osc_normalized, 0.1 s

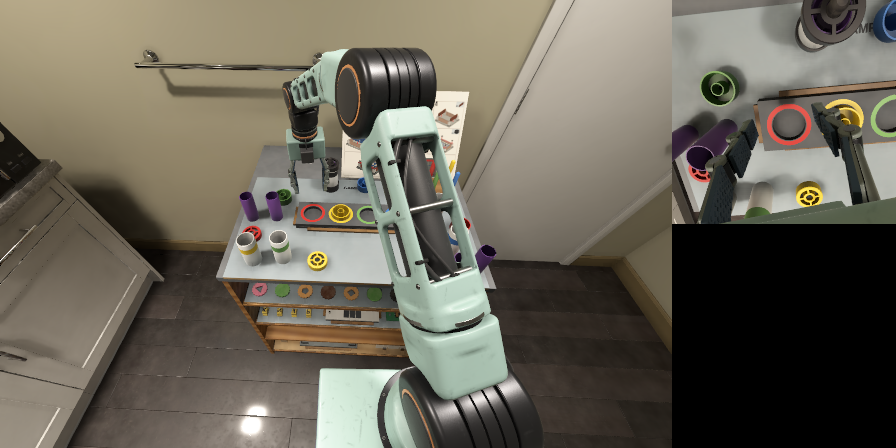R 615 225 120, 4 0 -100, 14 -99 1, 73. Base. Camera -3 136 686, 64 1 -77, 2 -100 0

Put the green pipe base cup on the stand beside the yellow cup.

[0.053, 0.122, -0.014, -0.001, -0.018, 0.036, -0.06, 0.000, 0.000, 0.000]
